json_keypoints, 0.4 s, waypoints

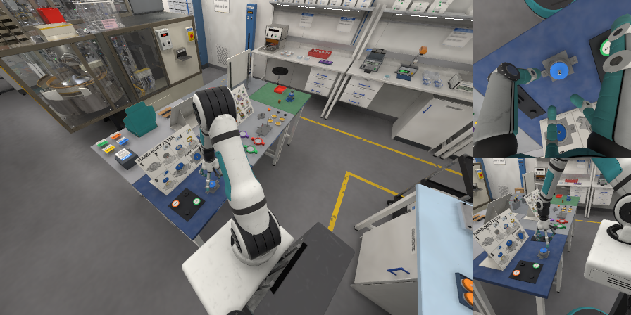R 516 -149 139, 0 -1 -100, 94 35 -1, 70, tips 0 -43 146, 112 -36 130, 25 35 145, -25 34 145, -113 -36 129. Base. Camera -1 133 962, 47 -45 -76, -69 -73 0
{"arm": {"points": [516.1, -148.2, 259.4, 473.7, -164.8, 139.7, 557.6, -133.0, 139.1], "thumb": [0.0, -42.8, 145.6], "index": [111.9, -36.2, 129.7], "middle": [25.3, 34.9, 145.2], "ring": [-25.1, 34.5, 145.4], "little": [-113.0, -36.3, 128.9]}, "base": [0.0, 0.0, 0.000]}

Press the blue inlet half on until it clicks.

{"done": true}
